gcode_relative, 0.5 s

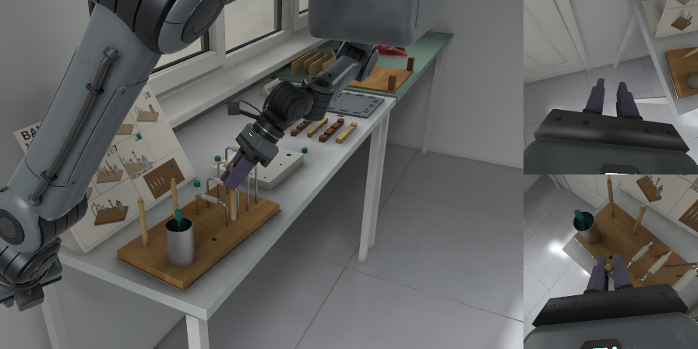R 259 108 963, 43 47 -77, 74 -67 1, 15. L 340 575 978, 58 -27 -77, -42 -91 0, 25. Base. Camera -256 928 1483, 42 -78 -46, -88 -47 0

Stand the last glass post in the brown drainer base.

T1 G91 G1 X27.4 Y41.0 Z-30.9 A-0.3 B0.1 C1.5 S0.0
T2 G91 G1 X0.0 Y0.0 Z0.0 A0.0 B0.0 C0.0 S25.6
